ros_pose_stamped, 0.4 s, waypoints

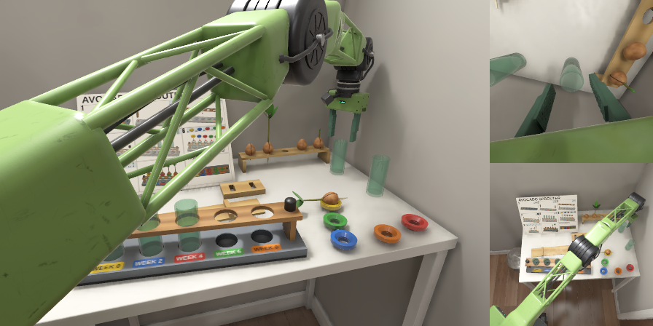R 1181 -46 122, 0 0 -100, 26 97 0, 61. Base. Camera 310 -217 402, 79 47 -40, 51 -86 -1
pose: {position: {x: 1.1807, y: -0.0461, z: 0.1222}, orientation: {x: -0.132, y: -0.991, z: 0.001, w: 0.001}}
gripper: {position: 0.0612}
base: {forward: 0.0000, left: 0.0000, turn_left: 0.000}

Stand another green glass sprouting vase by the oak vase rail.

pose: {position: {x: 1.1809, y: -0.0462, z: 0.0851}, orientation: {x: -0.132, y: -0.991, z: 0.001, w: 0.001}}
